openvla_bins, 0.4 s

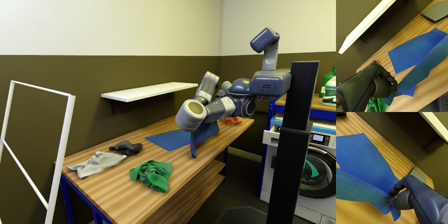R 335 28 1320, 10 97 21, -75 -7 66, 0, tips 16 39 125, 21 53 127, 7 54 126, -13 47 122, -28 49 110. L 152 34 993, 9 97 22, 71 9 -70, 0, tips 14 -41 125, 22 -54 127, 3 -53 125, -13 -47 121, -28 -49 109. Base. Camera 1354, -3 -96 -28

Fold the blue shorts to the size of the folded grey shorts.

128 128 128 129 128 129 0 128 128 128 128 128 128 128 128 128 128 128 128 128 128 128 128 128 128 128 128 128 0 128 128 128 128 128 128 128 128 128 128 128 128 128 128 128 126 128 128
